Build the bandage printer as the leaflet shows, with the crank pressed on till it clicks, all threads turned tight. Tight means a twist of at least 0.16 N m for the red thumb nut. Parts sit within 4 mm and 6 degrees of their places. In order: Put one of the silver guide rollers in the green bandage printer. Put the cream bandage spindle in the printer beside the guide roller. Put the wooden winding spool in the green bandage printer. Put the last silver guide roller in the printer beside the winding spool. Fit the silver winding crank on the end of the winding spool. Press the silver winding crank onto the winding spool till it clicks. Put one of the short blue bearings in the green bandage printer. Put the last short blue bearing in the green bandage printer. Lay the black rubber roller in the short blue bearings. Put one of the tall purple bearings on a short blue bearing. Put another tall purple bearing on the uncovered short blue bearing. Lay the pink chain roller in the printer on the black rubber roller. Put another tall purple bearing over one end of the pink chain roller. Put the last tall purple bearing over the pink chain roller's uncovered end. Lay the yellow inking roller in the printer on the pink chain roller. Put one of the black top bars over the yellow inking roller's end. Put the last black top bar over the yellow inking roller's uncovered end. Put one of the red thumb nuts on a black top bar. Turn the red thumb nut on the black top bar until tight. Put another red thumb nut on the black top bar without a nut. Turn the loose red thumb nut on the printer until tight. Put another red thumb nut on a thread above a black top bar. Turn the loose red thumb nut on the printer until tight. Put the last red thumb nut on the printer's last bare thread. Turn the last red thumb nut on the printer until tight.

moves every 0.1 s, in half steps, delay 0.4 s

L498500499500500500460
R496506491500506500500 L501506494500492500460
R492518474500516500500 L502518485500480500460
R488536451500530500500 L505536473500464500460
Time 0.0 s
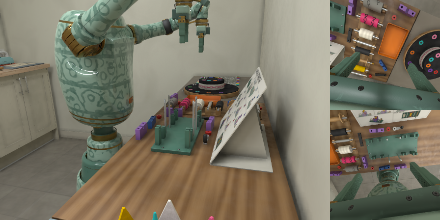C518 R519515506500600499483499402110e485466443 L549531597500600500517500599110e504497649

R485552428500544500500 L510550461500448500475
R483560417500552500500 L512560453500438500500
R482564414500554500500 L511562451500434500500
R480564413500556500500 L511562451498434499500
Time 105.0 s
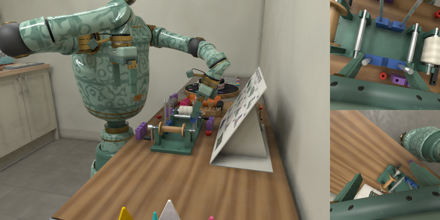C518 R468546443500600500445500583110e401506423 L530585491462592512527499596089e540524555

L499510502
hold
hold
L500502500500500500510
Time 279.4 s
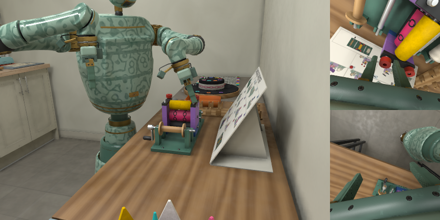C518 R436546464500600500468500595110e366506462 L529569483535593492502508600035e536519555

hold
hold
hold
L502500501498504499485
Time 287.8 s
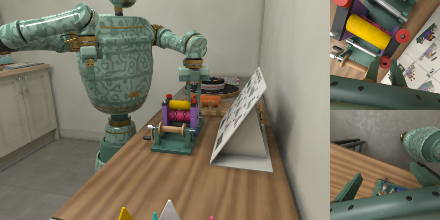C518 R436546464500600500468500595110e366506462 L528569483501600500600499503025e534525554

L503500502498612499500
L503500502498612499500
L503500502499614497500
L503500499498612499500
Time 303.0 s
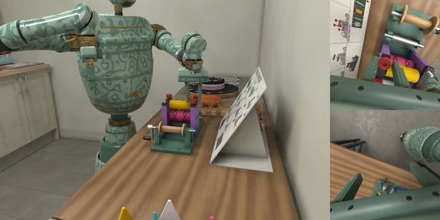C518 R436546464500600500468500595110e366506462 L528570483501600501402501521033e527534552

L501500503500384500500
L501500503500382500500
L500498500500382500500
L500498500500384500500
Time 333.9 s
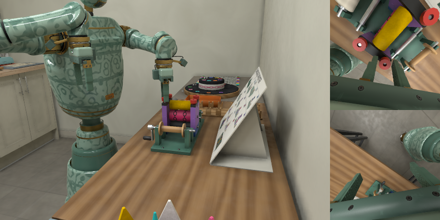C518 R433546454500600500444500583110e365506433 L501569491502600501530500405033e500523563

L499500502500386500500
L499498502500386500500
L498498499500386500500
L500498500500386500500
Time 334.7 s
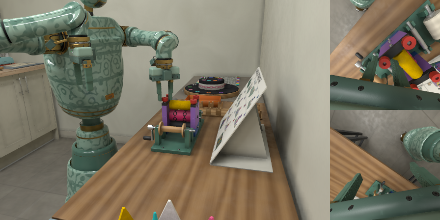C518 R433546454500600500444500583110e365506433 L501569491501600501591499541033e502514563

L498498499499452502500
hold
hold
L499500502
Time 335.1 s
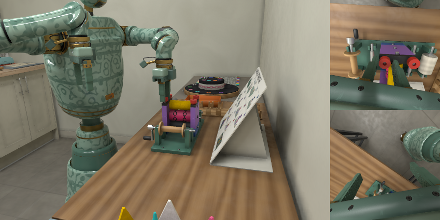C518 R433546454500600500444500583110e365506433 L501569491501600501544498590033e502509563

L499500502500502500487
L499500502500506500500
L500498500500514500500
L500498500500540500500
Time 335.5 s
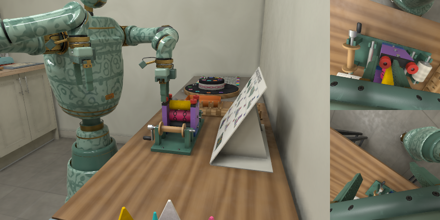C518 R433546454500600500444500583110e365506433 L501569491500600501524499597033e502508563

L500498500500570500500
L499498502500594500500
L501498503498606499500
L501498503500610500500
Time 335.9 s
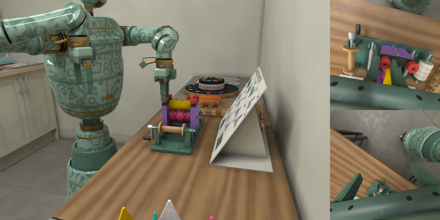C518 R433546454500600500444500583110e365506433 L501569491500600501532499595025e502508563

L501498503500612500500
L502498501500612500500
L502498501500612500500
L502498501500612500500
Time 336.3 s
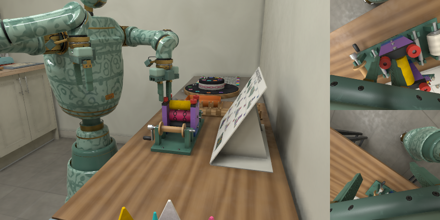C518 R433546453500600500444500583110e365506433 L500569491501600501586499551025e503512563

L502498501498612499500
L502498501498612499500
L502498501500612500500
L502498501500612500500
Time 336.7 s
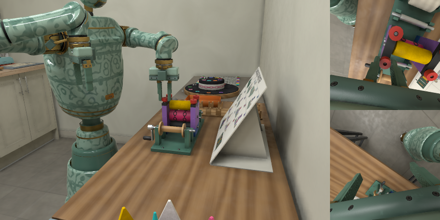C518 R433546454500600500444500583110e365506433 L500569491501600501596500471024e502517563

L502498501498612499500
L502498501498612499500
L502498501499612497500
L502498501499612497500
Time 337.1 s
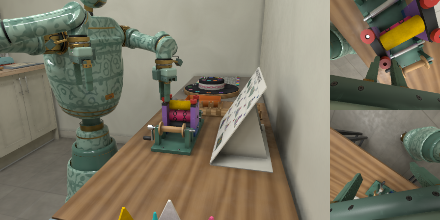C518 R433546454500600500444500583110e365506433 L500569491500600501543501410024e501522563

L502498501500614500500
L502498501500614500500
L502498501498612499500
L501498503498612499500
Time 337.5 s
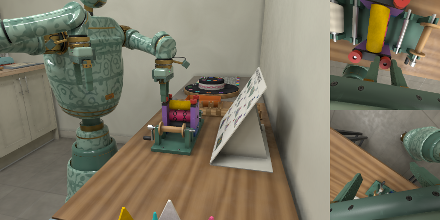C518 R433546454500600500444500583110e365506433 L500569491501600501462501407024e499526562

L501498503500612500500
L501498503500612500500
L501498503500610500500
L501498503500598500500
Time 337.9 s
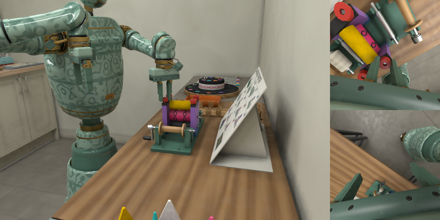C518 R433546453500600500444500583110e365506433 L500569491501600501410501457024e497530562

L501498503500580500500
L501498503500546500500
L502498501500516500500
hold
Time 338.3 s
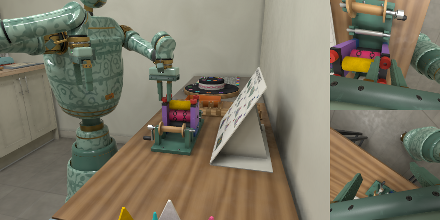C518 R433546453500600500444500583110e365506433 L500569491500600500411500545024e495533561

hold
L502498501501468498510e498500499
L502498501501434498500
L500498500500408500500
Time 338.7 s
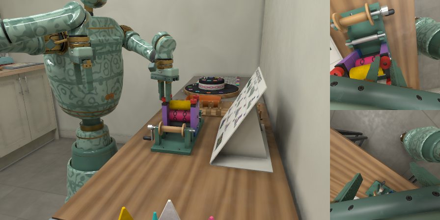C518 R433546454500600500444500583110e365506433 L500569491500600501427500569024e494534560

L497500501500394500500
L497500501500388500500
L499498502500388500500
L500498500500388500500
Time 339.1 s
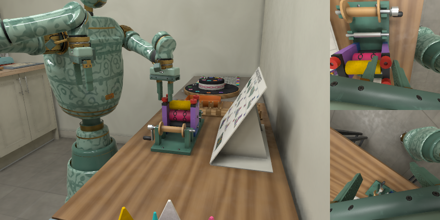C518 R433546454500600500444500583110e365506433 L501569491501600501410500543034e494534560

L500498500500388500500
L499498502500386500500
L499498502500388500500
L500498500500388500500
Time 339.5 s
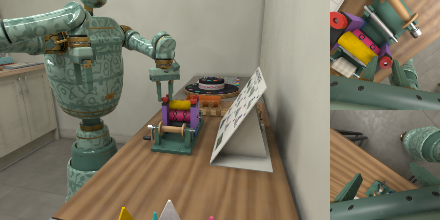C518 R433546454500600500444500583110e365506433 L500569491501600501407501463034e497530562

L500498500500386500500
L497500501500388500500e503488502
L499500502500388500500
L499500502500388500500
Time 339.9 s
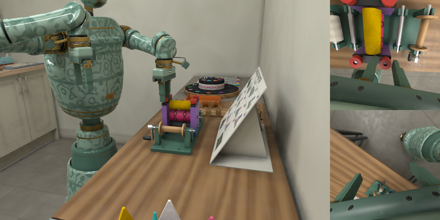C518 R433546454500600500444500583110e365506433 L500569491501600501465501406034e499526562

L500498500500388500500
L498498499500388500500
L499498502500386500500
L499498502500386500500
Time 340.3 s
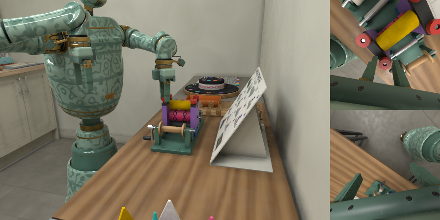C518 R433546454500600500444500583110e365506433 L501569491501600501547500412034e500523563

L499500502500388500500
L500500500500388500500
L500498500500388500500
L499498502499388502500
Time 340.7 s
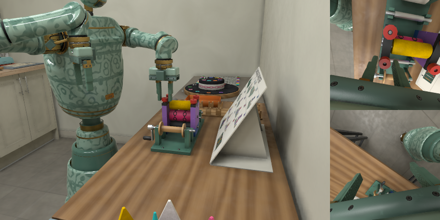C518 R433546454500600500444500583110e365506433 L501569491501600501597499476034e502518563

L499498502499390502500
L499498502500402500500
L500498500500422500500
L500500500500454500500
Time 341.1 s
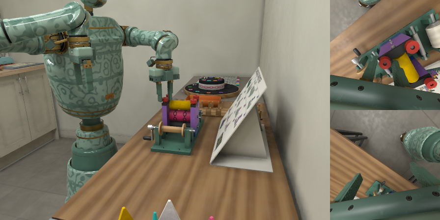C518 R433546454500600500444500583110e365506433 L501569491501600501583498555034e502513563

hold
L499498502500498500500
hold
hold
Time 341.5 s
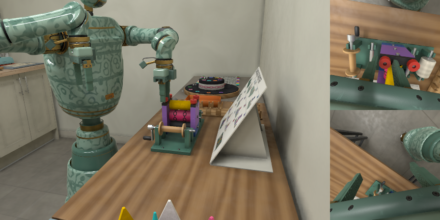C518 R433546454500600500444500583110e365506433 L501569491501600501536499593033e502509563

L500500500500506500487
L500500500500514500500
L499500502500540500500
L499500502500568500500
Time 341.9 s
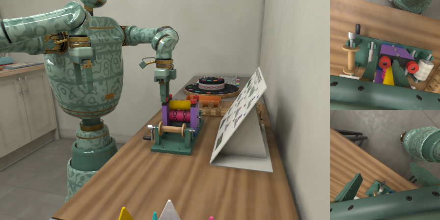C518 R433546454500600500444500583110e365506433 L501569491501600501529499596033e502509563

L499500502500592500494
L499500502500606500500
L499500502500610500500
L501500503500610500500
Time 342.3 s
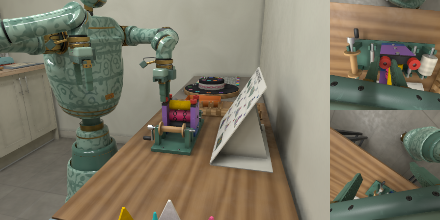C518 R433546454500600500444500583110e365506433 L501569491501600501549499587025e502510563

L501500503500610500500
L501500503500612500500
L501500503500612500500
L501500503500610500500
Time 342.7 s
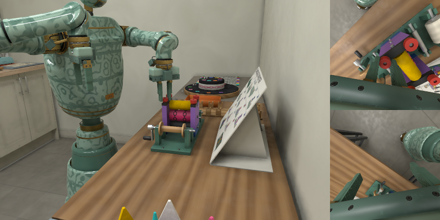C518 R433546453500600500444500583110e365506433 L500569491501600501596499529025e502514563

L501500503500610500500
L502500501500612500500
L502500501500612500500
L503500502500610500500
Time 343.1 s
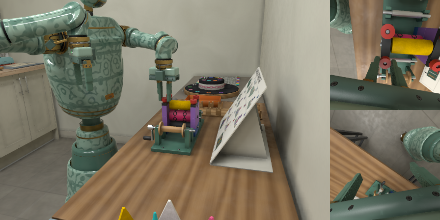C518 R433546453500600500444500583110e365506433 L500569491501600501586499449025e501519563

L503500502500610500500
L503500502499612497500
L503500502499612497500
L502500501500610500500
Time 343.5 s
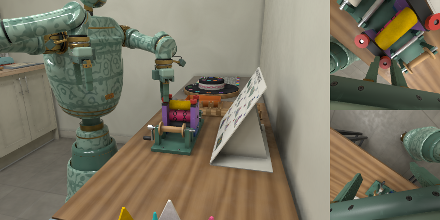C518 R433546454500600500444500583110e365506433 L500569491501600500521500402025e500523563

L502500501500610500500
L502500501498612499500
L502500501498612499500
L502500501498610499500
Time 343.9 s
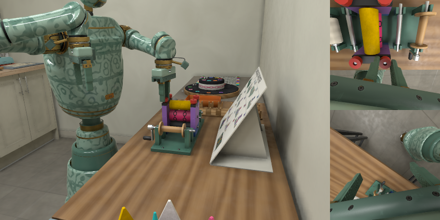C518 R433546454500600500444500583110e365506433 L500570491501600501442501418025e499527562

L502500501500610500500
L502500501500608500500
L502500501500596500500
L502500501500578500500e487516494
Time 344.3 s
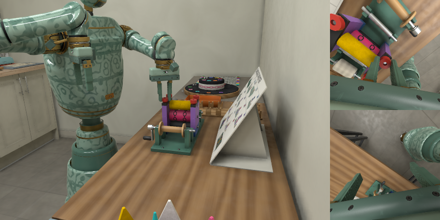C518 R433546454500600500444500583110e365506433 L500570491501600500401501487025e497531562

L502500501498546499500
hold
L502500501500502500500
hold
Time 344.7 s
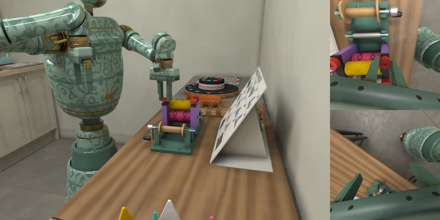C518 R433546454500600500444500583110e365506433 L500570491500600501418500557025e495533561

hold
L502500501500466500510
L502500501500430500508
L500500500500404500500
L497498501500390500500
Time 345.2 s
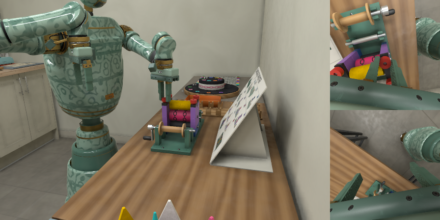C518 R433546454500600500444500583110e365506433 L500570491500600500427500568025e493535560

L497496501500384500500
L499498502500382500500
L500498500500382500500
L500498500500382500500
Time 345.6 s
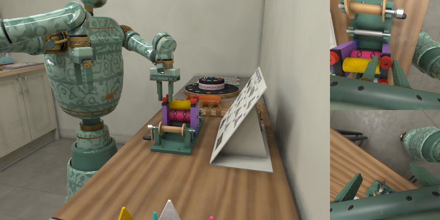C518 R433546454500600500444500583110e365506433 L501570491500600500405500531033e495533561

L500498500500382500500
L499498502500384500500
L499498502500384500500
L500498500500382500500
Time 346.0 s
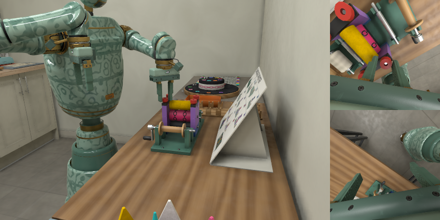C518 R433546454500600500444500583110e365506433 L501570491501600500410501457033e498529562

L499500502500382500500
L499498502500384500500e504486500
L497498501499384502500
L500498500499382502500
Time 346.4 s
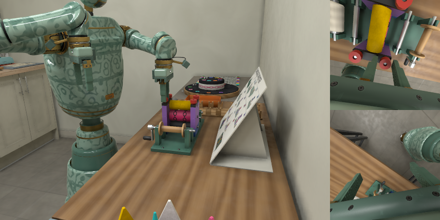C518 R433546454500600500444500583110e365506433 L500570491501600500474501403033e500525563

L500498500500382500500
L500498500500382500500
L499500502500384500500
L499500502499384502500
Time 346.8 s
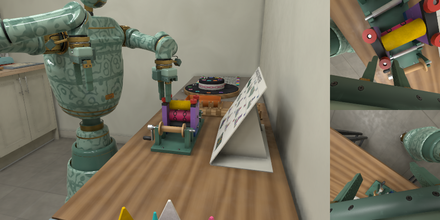C518 R433546454500600500444500583110e365506433 L500569491501600501566500425033e501521563

L499498502499382502500
L500498500500382500500
L500498500500382500500
L497498501500386500500
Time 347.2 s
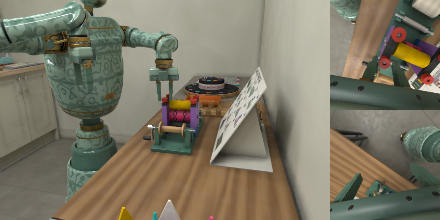C518 R433546454500600500444500583110e365506433 L501569491501600501600499502033e502516563

L499498502500398500500
L500498500500416500500
L500500500499450502500
hold
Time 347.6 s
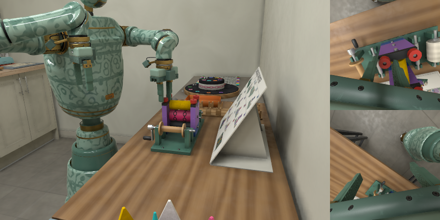C518 R433546454500600500444500583110e365506433 L501570491501600501571499571033e502511563

L499498502
hold
hold
hold
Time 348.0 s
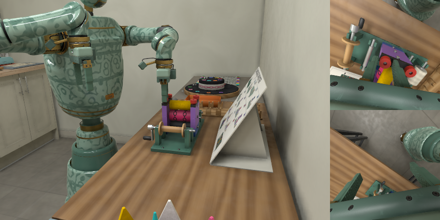C518 R433546454500600500444500583110e365506433 L501569491501600501507499600033e502507563

L499500502500506500483
L499500502500516500500
L499500502500546500500
L499500502500578500500
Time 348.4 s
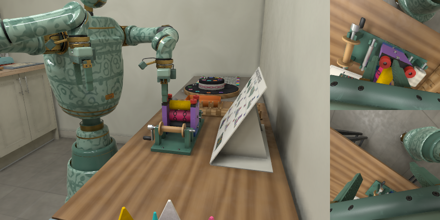C518 R433546454500600500444500583110e365506433 L501569491500600500506500600033e502507563

L499500502500600500500
L499500502500612500500
L499500502500616500500
L499500502500618500500
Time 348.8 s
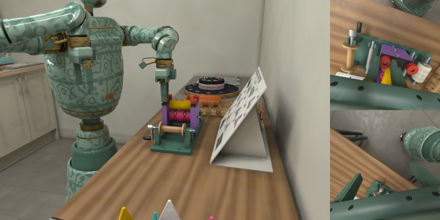C518 R433546454500600500444500583110e365506433 L501569491500600501530499595024e503508563

L499500502500618500500
L501500503500618500500
L501500503500618500500
L501500503500618500500
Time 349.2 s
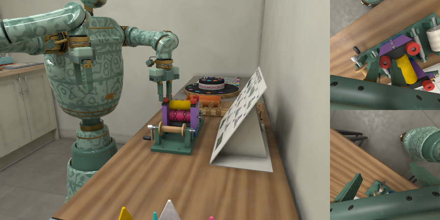C518 R433546453500600500444500583110e365506433 L500569491501600501590499543024e502514563

L501500503500618500500
L501500503500618500500
L501498503500616500500
L501498503500618500500
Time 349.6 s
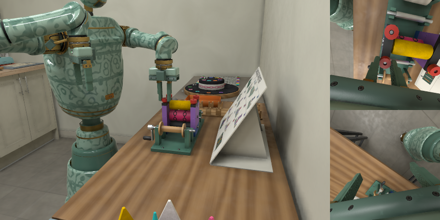C518 R433546453500600500444500583110e365506433 L500569491501600501591499458024e502519563

L502498501500618500500
L502498501500618500500
L502498501500616500500
L502498501498618499500
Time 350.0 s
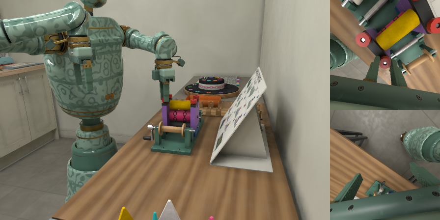C518 R433546453500600500444500583110e365506433 L500570491501600501526500404024e500523563

L499500502498618499490
L498500503498616499500
L498500503500606500500
L501500503500588500490
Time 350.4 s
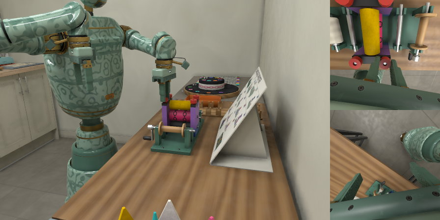C518 R433546453500600500444500583110e365506433 L500570491501600501452501412024e498527562

L501500503500552500500
L499500502500520500500
hold
L500500500
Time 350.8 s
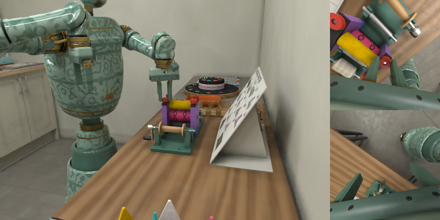C518 R433546454500600500444500583110e365506433 L500570491501600500402501483025e497531562

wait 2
L500500500500522500500
L500500500500544500500
L499500502500552500500
L501500503500550500500
